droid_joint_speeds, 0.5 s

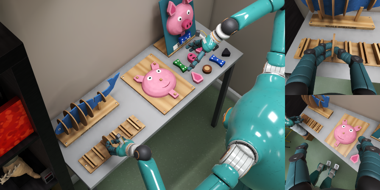R joints 15 126 37 133 -69 46 -39, 430 -154 285, 53 40 -75, 37 -90 -22, 126, tips 0 -75 146, 12 74 147, -12 74 147. L joints 40 68 -13 118 -137 57 -58, 598 301 75, 77 -17 -61, -26 -97 -5, 0, tips 0 10 146, 12 -7 147, -12 -8 146. Torso joints 400. Base. Camera 77 1021 1778, 25 -50 -83, -89 -46 0

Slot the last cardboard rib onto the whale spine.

[0.00, 0.00, 0.00, 0.00, 0.00, 0.00, 0.00, 0.00, 0.000, 0.000, 0.000, 0.000, 0.000, 0.000, 0.000, 0.000, 0.000, 0.57, -0.03, -0.13, -0.17, 0.21, 0.31, -0.05, 1.00, 0.000, -0.028, -0.025, 0.000, 0.024, -0.017, 0.000, 0.026, -0.016, 0.000, 0.000, 0.000, 0.000]
